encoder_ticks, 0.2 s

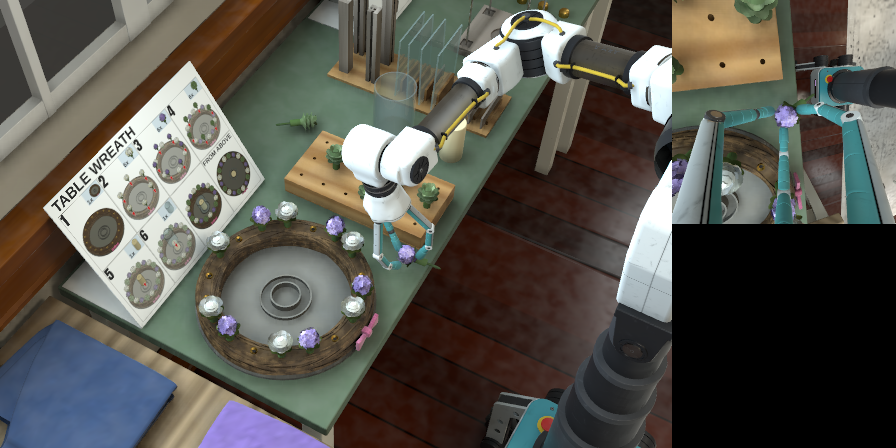R joints 73 21 -91 106 83 -95 -61, 446 1 829, -22 -11 -97, -82 56 12, 35, tips 0 -23 198, 24 14 200, -18 10 199. Torso joints 378. Base. Camera -1 936 2229, 33 -52 -78, -85 -53 -1
2880,2287,1018,3250,2995,964,1352,35,0,-23,198,24,14,200,-18,10,199,378,0,0,2048

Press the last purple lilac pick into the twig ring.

2930,2291,1049,3290,2980,975,1373,20,0,-11,195,8,4,195,-4,3,194,377,0,0,2048
